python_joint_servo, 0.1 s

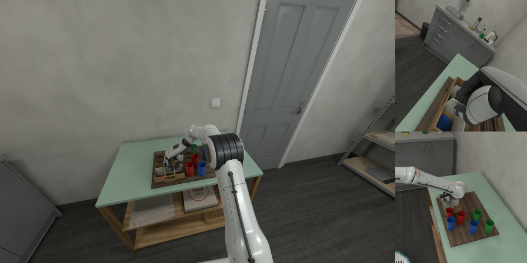R joints -6 41 79 23 80 -133, 658 223 94, -2 9 -100, -9 99 9, 0, tips 20 56 175, 33 75 177, 8 76 177, -14 61 80, -31 60 73. Torso joints 502. Camera 31 146 770, 84 -11 -54, -13 -99 0
arm.servo_j([-0.109, 0.716, 1.375, 0.410, 1.400, -2.317])
arm.gripper.move(0.000)
arm.move_thumb(0.020, 0.056, 0.175)
arm.move_index(0.033, 0.075, 0.177)
arm.move_middle(0.008, 0.076, 0.177)
arm.move_ring(-0.014, 0.061, 0.080)
arm.move_little(-0.031, 0.060, 0.073)
torso.move(0.502)

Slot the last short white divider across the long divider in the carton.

arm.servo_j([-0.109, 0.729, 1.382, 0.423, 1.382, -2.327])
arm.move_thumb(0.022, 0.070, 0.170)
arm.move_index(0.031, 0.067, 0.175)
arm.move_middle(0.008, 0.070, 0.175)
arm.move_little(-0.031, 0.059, 0.073)
